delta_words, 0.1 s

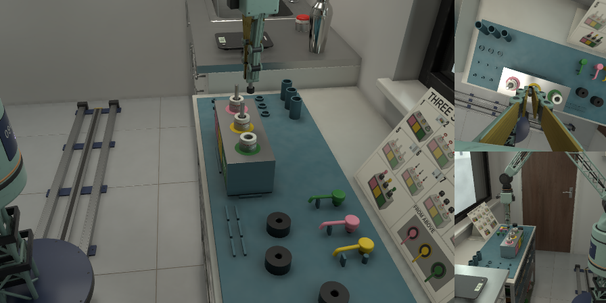R 63 447 978, 1 100 1, 28 1 -96, 10. Base. Camera 716, 0 58 81, 100 0 0

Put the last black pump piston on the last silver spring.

R left 6 up 2 near 57 tipnear 1 cw 8 tipleft 1 close 10 B500500500
